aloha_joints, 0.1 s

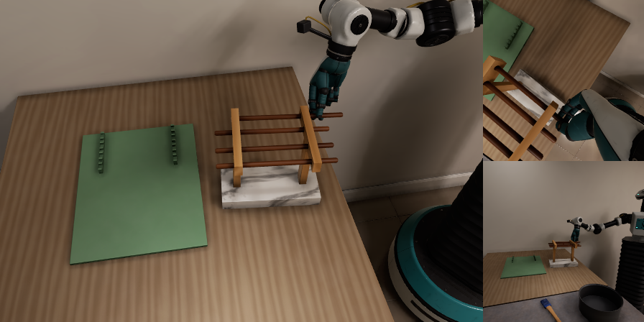R joints 48 47 56 -136 94 -72, 582 -487 199, 64 50 -58, -28 -56 -78, 6, tips 17 41 124, 21 63 127, 3 60 126, -10 40 66, -21 39 59. Torso joints 442. Base. Camera 1253 -98 924, -46 -44 -77, -70 71 1
[0.837, 0.826, 0.979, -2.376, 1.643, -1.263, 0.06, 0.017, 0.041, 0.124, 0.021, 0.063, 0.127, 0.003, 0.060, 0.126, -0.010, 0.040, 0.066, -0.021, 0.039, 0.059, 0.442, 0.000, 0.000, 0.000]

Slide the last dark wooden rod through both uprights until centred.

[0.835, 0.830, 0.982, -2.372, 1.645, -1.262, 0.00, 0.017, 0.061, 0.116, 0.020, 0.053, 0.124, 0.003, 0.051, 0.122, -0.010, 0.040, 0.066, -0.021, 0.039, 0.060, 0.442, 0.000, 0.000, 0.000]
